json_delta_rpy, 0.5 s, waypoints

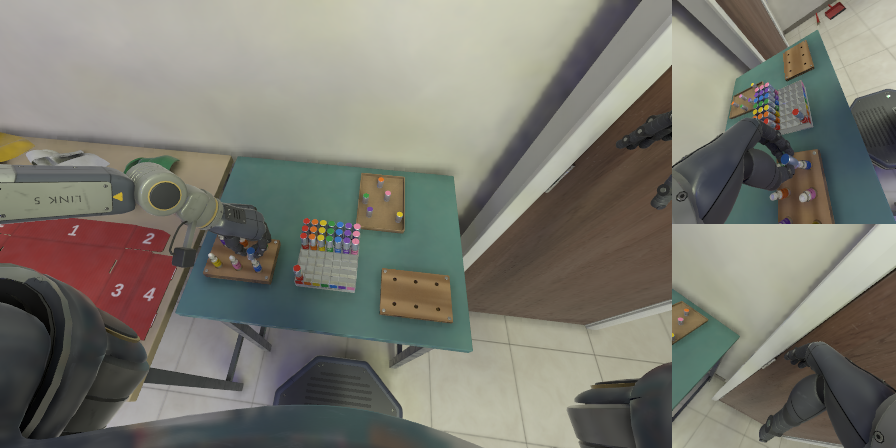R 451 -420 1211, 0 0 -100, 100 0 0, 96, tips 15 -12 123, 21 106 124, 4 106 125, -13 107 122, -28 104 102. L 348 223 984, -6 15 -99, -37 92 16, 7, tips 15 -36 125, 24 -59 126, 6 -57 125, -10 -43 56, -22 -42 51. Base. Head 7 59. Camera 100 7 1547, 51 6 -86, 12 -99 0

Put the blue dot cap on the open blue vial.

{"right": {"position": {"x": 0.2, "y": 0.2, "z": -0.1}}, "left": {"position": {"x": 0.2, "y": -0.2, "z": -2.0}, "rotation": {"roll": 0.0, "pitch": 0.0, "yaw": 0.1}, "grip": 0.00, "thumb": {"thumb_x": 4.0, "thumb_y": -20.0, "thumb_z": -7.0}, "index": {"index_x": -3.4, "index_y": 15.2, "index_z": -6.0}, "middle": {"middle_x": -0.6, "middle_y": 8.7, "middle_z": -3.9}, "ring": {"ring_x": -0.1, "ring_y": -0.3, "ring_z": -0.2}, "little": {"little_x": 0.7, "little_y": 0.9, "little_z": 0.8}}}
